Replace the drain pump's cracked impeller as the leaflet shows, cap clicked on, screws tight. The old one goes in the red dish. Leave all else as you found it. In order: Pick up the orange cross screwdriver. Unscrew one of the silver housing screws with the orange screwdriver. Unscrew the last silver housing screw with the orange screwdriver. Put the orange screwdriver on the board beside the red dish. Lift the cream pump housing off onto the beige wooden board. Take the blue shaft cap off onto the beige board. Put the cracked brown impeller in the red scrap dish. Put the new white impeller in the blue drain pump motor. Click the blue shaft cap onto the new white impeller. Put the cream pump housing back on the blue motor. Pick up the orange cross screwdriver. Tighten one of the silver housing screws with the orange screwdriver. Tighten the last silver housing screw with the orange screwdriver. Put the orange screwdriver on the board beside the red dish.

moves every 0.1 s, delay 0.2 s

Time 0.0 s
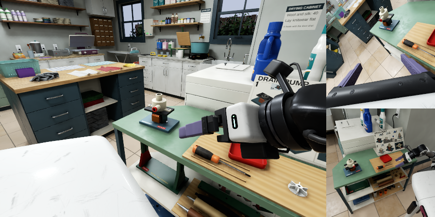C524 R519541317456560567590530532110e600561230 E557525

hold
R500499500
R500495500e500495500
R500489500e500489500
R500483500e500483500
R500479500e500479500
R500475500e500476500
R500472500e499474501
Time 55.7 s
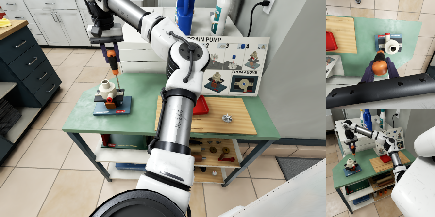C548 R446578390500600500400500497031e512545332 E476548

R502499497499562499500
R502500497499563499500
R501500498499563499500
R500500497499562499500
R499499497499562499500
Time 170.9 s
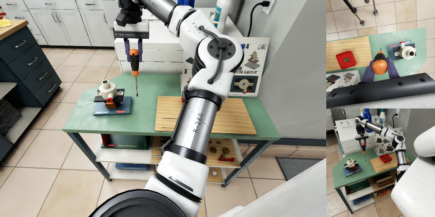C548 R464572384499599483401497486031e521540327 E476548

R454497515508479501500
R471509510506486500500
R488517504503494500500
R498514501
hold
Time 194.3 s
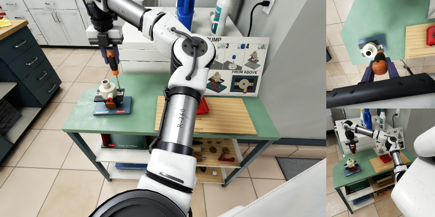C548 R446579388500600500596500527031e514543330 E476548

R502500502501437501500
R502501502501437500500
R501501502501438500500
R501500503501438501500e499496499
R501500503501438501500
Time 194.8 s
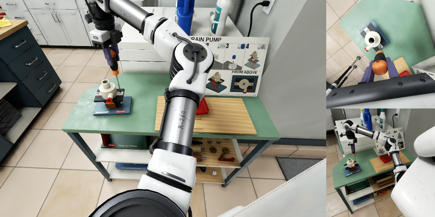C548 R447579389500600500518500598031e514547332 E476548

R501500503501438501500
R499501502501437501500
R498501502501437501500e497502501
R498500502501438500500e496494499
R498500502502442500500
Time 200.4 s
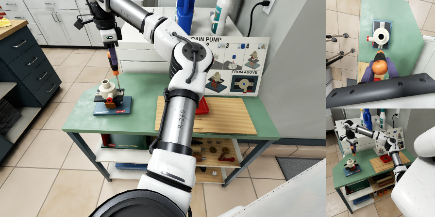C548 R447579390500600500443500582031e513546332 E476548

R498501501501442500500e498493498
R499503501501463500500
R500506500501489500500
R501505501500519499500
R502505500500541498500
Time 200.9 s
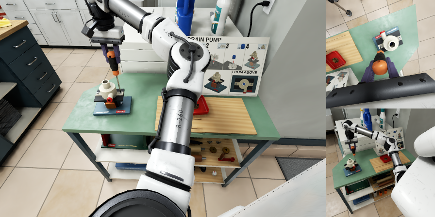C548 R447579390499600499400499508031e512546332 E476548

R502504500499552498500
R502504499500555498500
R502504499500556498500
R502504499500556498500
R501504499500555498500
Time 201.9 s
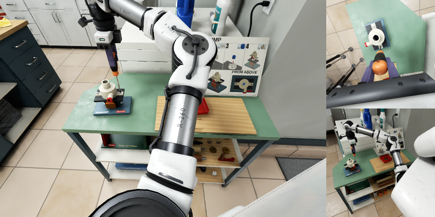C548 R447580388500600500523500597031e514541330 E476548

R500503500500535499500
R500504501500517499500
hold
hold
R501502500500497500500
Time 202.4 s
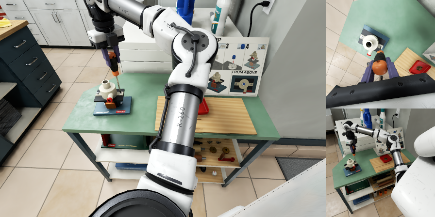C548 R447580388500600499572500569031e514538329 E476548

R501501500501492500500
R501501500501492499500
hold
hold
R501492500
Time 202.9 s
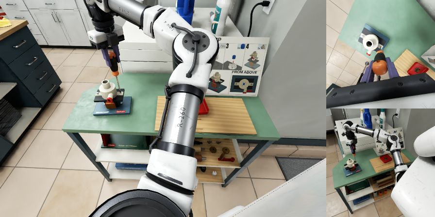C548 R447580388500600500566500575031e514539329 E476548

R500482500500499500500
R498469498500494500500
R494464495500485500500
R489473491501469500500
R484487488501455500500
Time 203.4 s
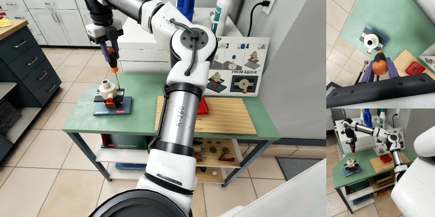C548 R447571387500600500561500579031e511535328 E476548

R482497487500448500500
R481500486500446501500
R482501487500445501500
R481500490500446501500
R481501497500446501500
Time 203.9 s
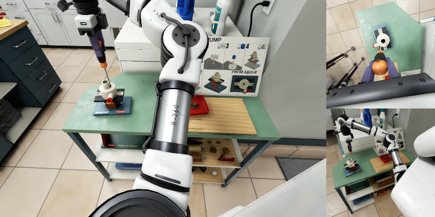C548 R438566381500600500482500598031e507536329 E476548

R481501504500446501500
R482501509500446501500
R481501512501446501500
R481501514501445501500
R481502514501446501500
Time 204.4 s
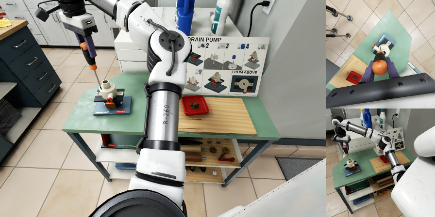C548 R429566381500600499409501541031e496540332 E476548

R482506513501448501500
R484512512501453501500
R490517508501469501500
R496518504500486500500
R499512500
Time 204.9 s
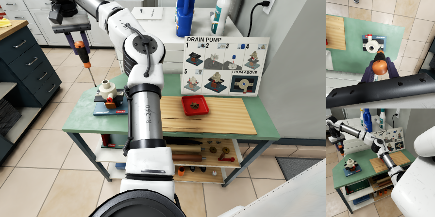C548 R419570388500600500411500454031e485544334 E476548

R500504499
hold
hold
hold
hold
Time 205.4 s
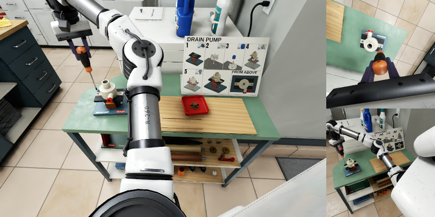C548 R419574388500600500414500449031e485546334 E476548

R499504500
R498508499
R498509500
R499508501
R499508501
R500507501
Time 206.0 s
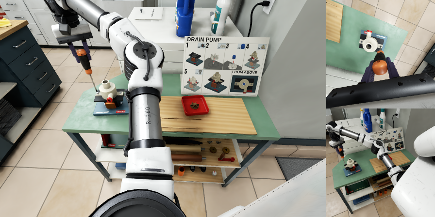C548 R418577388500600499414500449031e486547335 E476548

R500504500
hold
hold
hold
R502503501500523500500
R504504501500546500500
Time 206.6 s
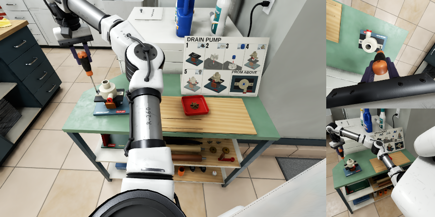C548 R418579388500600500414500449031e486548335 E476548

R504504501500558499500
R503504501499559498500
R502504500499559498500
R502504499500559498500
R502504499500559498500
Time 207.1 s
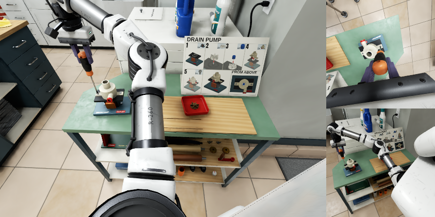C548 R420579389500600499404500529031e488547335 E476548

R502504499499560499500
R501504499499560499500
R500504498500559498500
R499504498500559498500
R499504498500559499500
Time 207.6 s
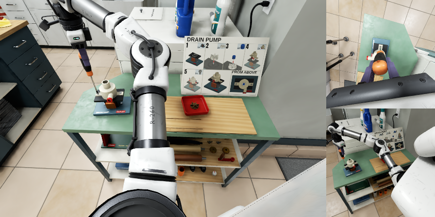C548 R420579387499600499478501597031e490545334 E476548

R499504499500559499500
R498504499499559499500
R498504500499560499500
R497504500500560498500
R497504501500559498500
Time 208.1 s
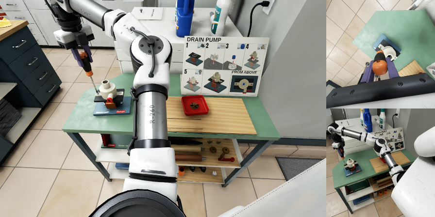C548 R420579386499600499573501568031e491542334 E476548

R497504501500559499500
R498504502500559499500
R497504502500559499500
R497504503500559498500
R498504503500560498500
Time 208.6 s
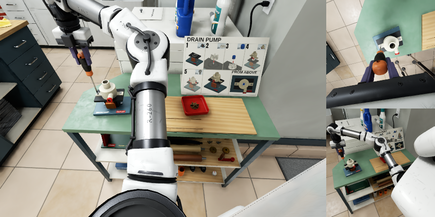C548 R419579386499600499596500471031e489539332 E476548

R499504504500560499500
R500503504500559499500
R500503504500559499500
R500503504500555499500
R500503503500536499500
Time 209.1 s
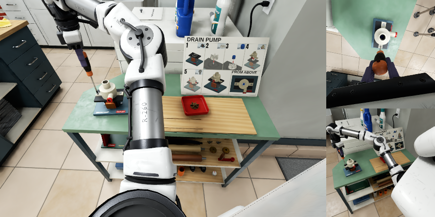C548 R418579387500600499522499403031e488536331 E476548

R500503502500515499500
hold
R500503501
hold
R500500501
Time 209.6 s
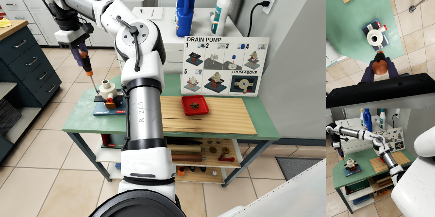C548 R418579388500600499480499402031e487535330 E476548

R500497500501496500500
R500497499501475500500
R500498498502453501500
R500500497501441501500
R501501498501438501500
R501500498500437501500
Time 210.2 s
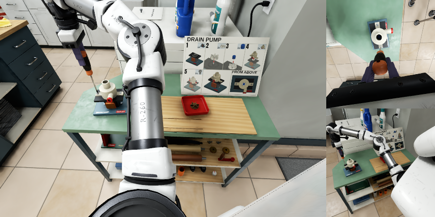C548 R418578387500600500535500406031e488536331 E476548

R502500498501438501500
R502500498501438501500
R503500499501438501500
R503500500501438501500
R503500500501438501500
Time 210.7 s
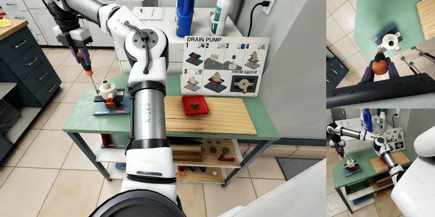C548 R419578386500600500600500490031e490540332 E476548

R503501501501437501500
R503500501501437501500
R502500502501438501500
R502500502501438501500
R501500503501438501500
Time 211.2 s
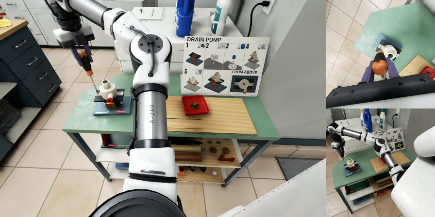C548 R420578386500600500552500585031e491543334 E476548

R501500503501437501500
R500500503501437500500
R499501502501437500500
R499501502501438501500
R499500502501438501500
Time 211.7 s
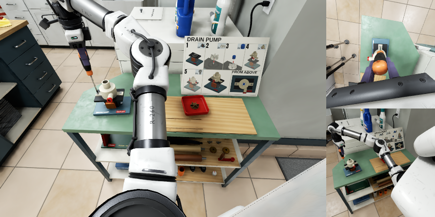C548 R420578388500600500446500584031e490545334 E476548

R498500502501438501500
R498500502501441500500
R498503501501462500500
R500505501500489500500
R502505500500522499500
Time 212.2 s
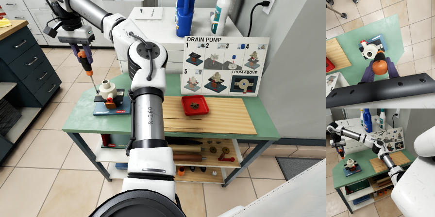C548 R419579388500600500400500502031e488547335 E476548

R502504500500548498500
R502504499500561498500
R502504499500563498500
R502504499500563498500
R502504499500564498500
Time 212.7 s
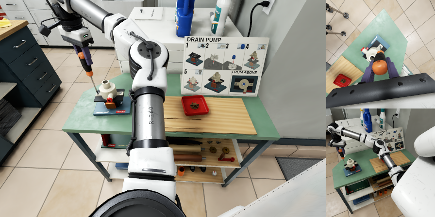C548 R420579388500600500428500569031e489546335 E476548

R501504498500564499500
R500504498500564498500
R499504498500564498500
R499504499500564498500
R498504499500564499500
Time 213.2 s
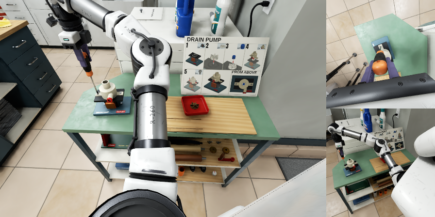C548 R420579387500600500531500595031e491544334 E476548

R498504500500564499500
R497504500500563498500
R497504501500563498500
R497504502500564498500
R498504502500564499500
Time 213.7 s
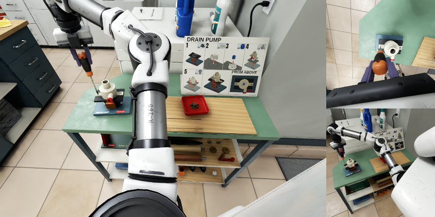C548 R419579386500600500599500514031e490541333 E476548

R498504502500564499500
R498504503500564498500e498498498
R498504504500564498500
R499504504500563498500
R500504504500564499500
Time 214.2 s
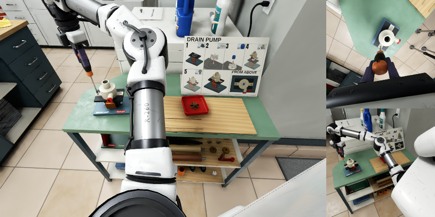C548 R418579387500600500555500417031e488538332 E476548

R500504504500560499500
R500504503500539499500
hold
hold
hold
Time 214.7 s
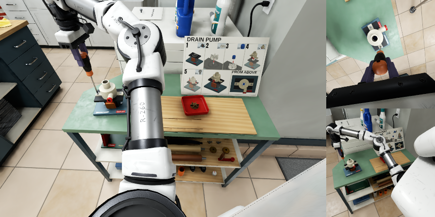C548 R418579388500600499481499402031e487536331 E476548

R500500501
R500497501501497500500
R500497500501476500500
R500498498502453500500
R500500497501441501500
R501501497500438501500
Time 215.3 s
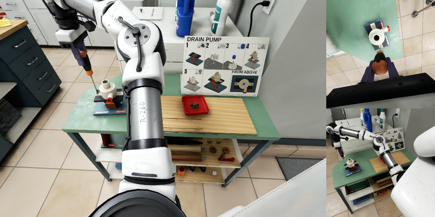C548 R418578387500600500514500401031e487536331 E476548

R501501498500438501500
R502501498501438501500
R502501498501438501500
R503501499500437501500
R503501500500437501500
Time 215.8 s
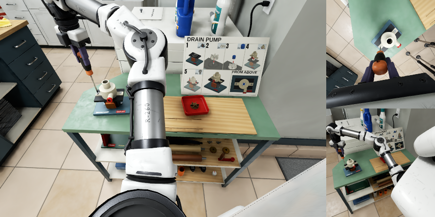C548 R419578386500600501595500468031e490539332 E476548

R503501500500438501500
R502501500501438501500
R502501501501437501500
R502501502500437501500
R502501502500438501500
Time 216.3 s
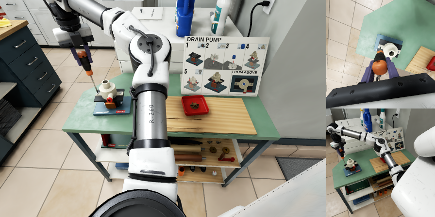C548 R420578386500600500570500572031e491543334 E476548

R501501503501438501500
R501501503501437501500
R500501503501437501500
R499501503501438501500
R498500503501438501500
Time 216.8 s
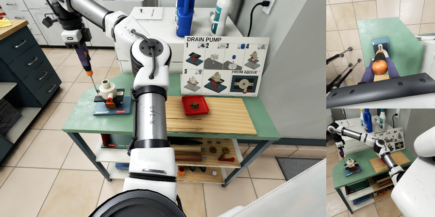C548 R421578388500600500466500594031e490545334 E476548

R498500503501438501500
R498500502501437501500
R498501501501441501500
R499503501501462500500
R500505500501490500500
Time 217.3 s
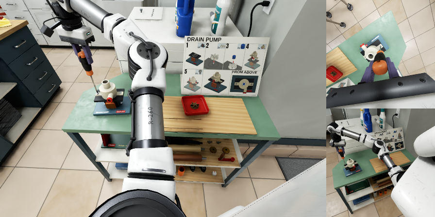C548 R419579388500600500401500512031e488547335 E476548

R501505500500523499500
R502505500500548498500
R502505500499560498500
R503505499499563498500
R502505499500564499500
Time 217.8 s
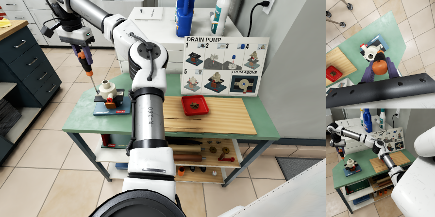C548 R420579388500600500414500552031e489547335 E476548

R502505498500564498500
R501505498499564498500
R500505498499564498500
R499504498500564498500
R499504499500563498500
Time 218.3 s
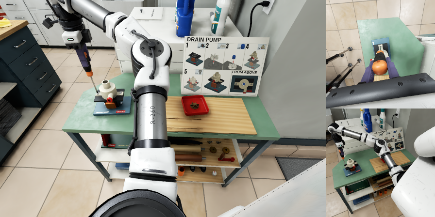C548 R420579387500600500509500600031e491545334 E476548

R498504499500563499500
R498504500500564499500
R497504500500564498500
R497504501500564498500
R497504502500564499500
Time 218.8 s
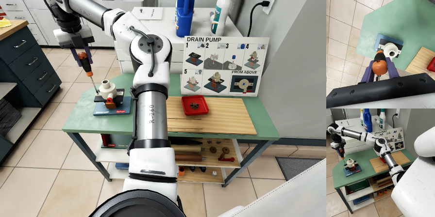C548 R419579386500600500594500535031e491542333 E476548

R498504502500564499500
R498504503500563499500
R498504503500563498500
R498504504500564498500
R499504504500564498500
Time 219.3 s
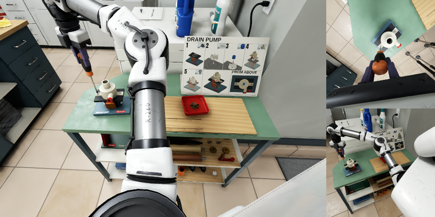C548 R418579386500600500573500431031e489538332 E476548

R500504504500564499500
R501504504500559499500e499498500
R500504503500539499500
hold
hold
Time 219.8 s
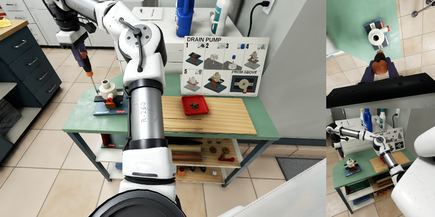C548 R418579388500600499483499402031e487536331 E476548

hold
R500500501
R500497501501497500500
R500497500501476500500
R500498499502453500500
R500500497501440501500
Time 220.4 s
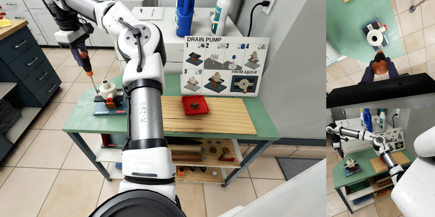C548 R418579387500600499485499401031e487536331 E476548

R501500497500438501500
R502500497500438501500
R502500498501438501500
R503500499501438501500
R503500499501438501500
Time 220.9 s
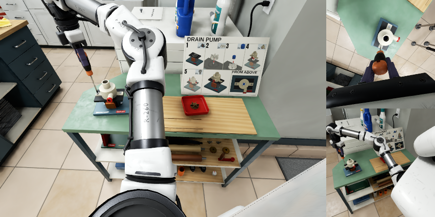C548 R418579386500600500579500439031e489539332 E476548

R503501499501437501500
R503501500501437501500
R503500501501438500500
R502500502501438500500
R502500502501438501500
